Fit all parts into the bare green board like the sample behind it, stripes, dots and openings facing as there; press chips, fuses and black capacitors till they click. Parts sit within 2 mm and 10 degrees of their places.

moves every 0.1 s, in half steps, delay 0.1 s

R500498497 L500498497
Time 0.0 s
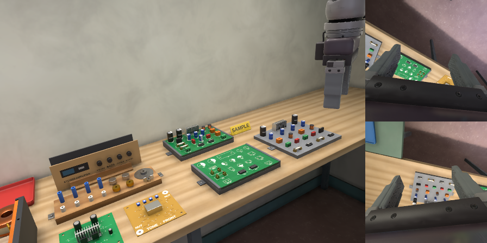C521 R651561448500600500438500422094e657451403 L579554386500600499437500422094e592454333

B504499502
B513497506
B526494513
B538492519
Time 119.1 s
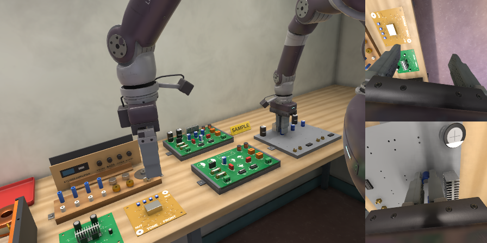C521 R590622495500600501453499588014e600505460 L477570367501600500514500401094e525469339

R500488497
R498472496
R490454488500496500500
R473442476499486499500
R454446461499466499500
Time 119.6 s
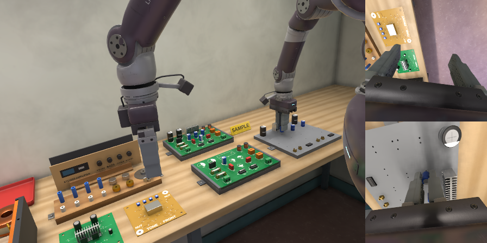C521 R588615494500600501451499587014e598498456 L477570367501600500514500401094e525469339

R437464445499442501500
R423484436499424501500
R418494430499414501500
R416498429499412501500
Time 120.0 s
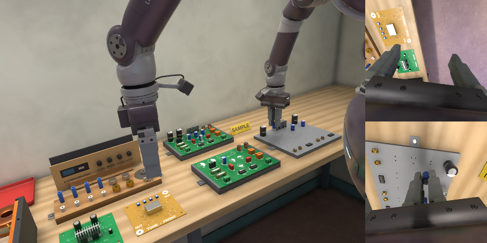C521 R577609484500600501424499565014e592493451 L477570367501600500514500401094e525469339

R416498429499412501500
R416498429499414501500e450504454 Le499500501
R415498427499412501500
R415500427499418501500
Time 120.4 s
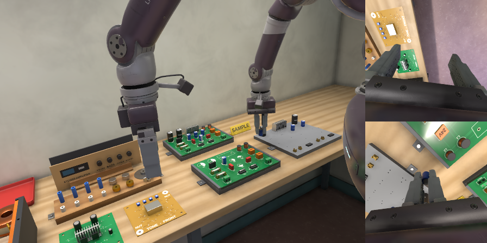C521 R557609468500600500400500500014e579492440 L477570367501600500514500401094e525469339

R416504429499426501500
R428512440499444501500
R445524453499470501500
R465532470499488501500
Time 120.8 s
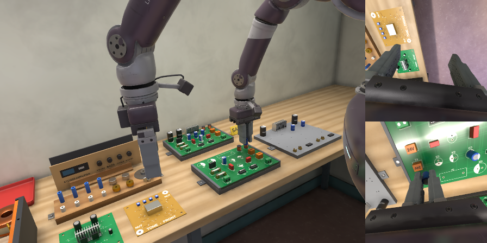C521 R541611455500600500411500455014e569495433 L477570366501600500514500401094e525469339

R485534487
R497526497
hold
hold
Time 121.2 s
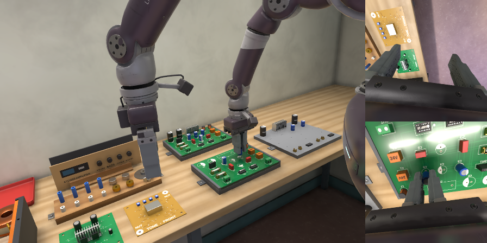C521 R537617453500600499412500453014e566500433 L477570366501600500514500401094e525469339

hold
hold
R501500499
R501502499
R501504499
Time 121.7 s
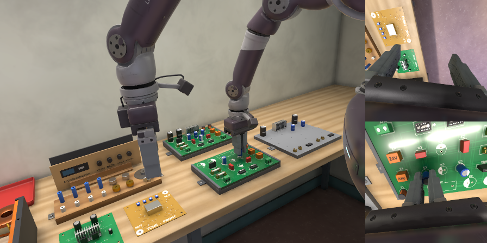C521 R537617453500600499412499453014e566500433 L477570366501600500514500401094e525469339

R500504500
R501506499
R501506499
R501504499
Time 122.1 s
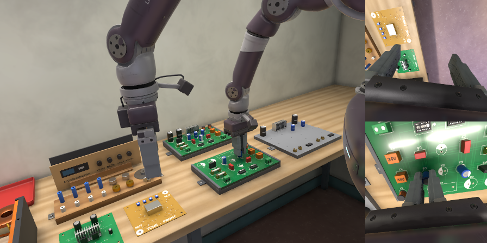C521 R537619453500600500412500453014e566501434 L477570366501600500514500401094e525469339

hold
hold
R501500499500500500510
R501500499500500500507
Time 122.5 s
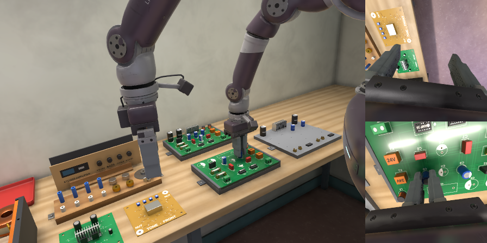C521 R537619453500600500412500453014e566501434 L477570366501600500514500401094e525469339

hold
hold
R501488499
R501470499
R509458505
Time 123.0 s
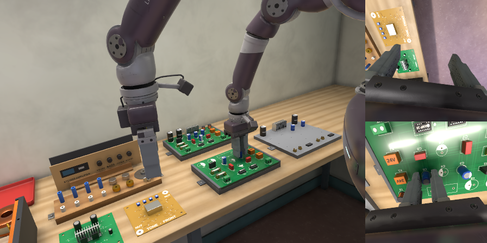C521 R537618453500600500412500453021e566499433 L477570366501600500514500401094e525469339

R520458513
R541466529
R565478548
R582488559500500500506
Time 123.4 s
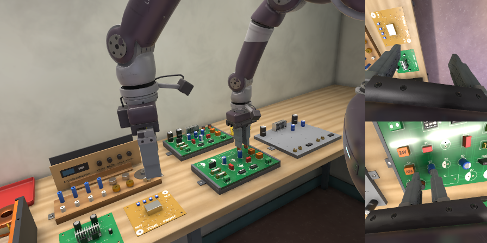C521 R543610457499600500412499453021e573493436 L477570366501600500514500401094e525469339

R589494565
R592498568
R592500568
R594498566
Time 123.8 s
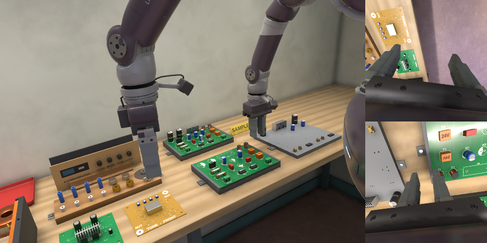C521 R562609471499600499412499453027e584492444 L477570367501600500514500401094e525469339

R592498568
R592498568
R592500568
R592500568501502499500
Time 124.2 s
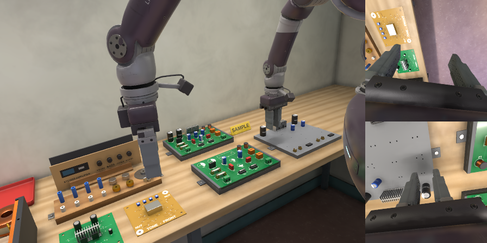C521 R581609485499600499412499453027e596493452 L477570367501600500514500401094e525469339

R592502568
R585504561
R573508553
R553522537
